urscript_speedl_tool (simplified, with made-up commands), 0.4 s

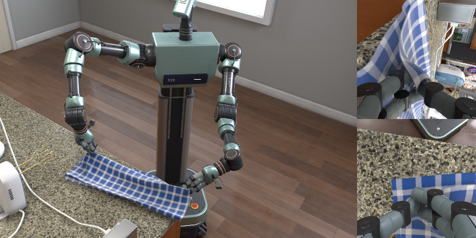R -348 1077 1297, 9 96 26, 92 2 -39, 0, tips 0 -4 145, 12 2 147, -12 8 147. L 93 1092 1095, -84 35 -40, -27 -93 -24, 0, tips 0 6 146, 12 -5 149, -12 2 146. Camera 2061, 3 56 83, 100 -6 0

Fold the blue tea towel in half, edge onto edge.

right: speedl(in_tool([0.002, 0.001, 0.007, 0.00, 0.01, 0.00]), a=5)
right: rq_move(255)
right: set_thumb([0.000, 0.000, 0.000])
right: set_index([0.000, 0.000, 0.000])
right: set_middle([0.000, 0.000, 0.000])
left: speedl(in_tool([-0.001, -0.003, -0.002, 0.01, 0.00, 0.01]), a=5)
left: rq_move(254)
left: set_thumb([0.000, 0.000, 0.000])
left: set_index([0.000, 0.000, 0.000])
left: set_middle([0.000, 0.000, 0.000])
